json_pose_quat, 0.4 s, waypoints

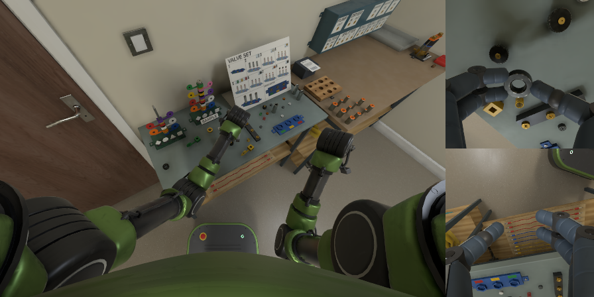R 384 -391 914, 0 0 -100, -38 93 0, 38, tips 0 -28 145, 12 27 147, -12 27 147. L 594 -69 829, 0 0 -100, 99 -13 0, 22, tips 0 20 128, 12 -20 131, -12 -19 131. Base. Head 0 60. Camera 100 -2 1551, 50 0 -87, 0 -100 0
{"right": {"position": [0.384, -0.391, 0.914], "rotation": [0.000, 0.193, -0.981, 0.001], "gripper": 0.038, "thumb": [0.000, -0.028, 0.145], "index": [0.012, 0.027, 0.147], "middle": [-0.012, 0.027, 0.147]}, "left": {"position": [0.594, -0.069, 0.829], "rotation": [0.000, -0.752, -0.660, -0.001], "gripper": 0.022, "thumb": [0.000, 0.020, 0.128], "index": [0.012, -0.020, 0.131], "middle": [-0.012, -0.019, 0.131]}, "base": [0.000, 0.000, 0.000], "head": [-0.001, 1.047]}

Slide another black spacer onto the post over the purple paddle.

{"right": {"rotation": [0.000, 0.193, -0.981, 0.002]}, "left": {"position": [0.605, 0.079, 0.904], "rotation": [-0.003, -0.650, -0.760, 0.000], "gripper": 0.007, "thumb": [0.000, 0.013, 0.125], "index": [0.012, -0.013, 0.128], "middle": [-0.012, -0.012, 0.128]}}
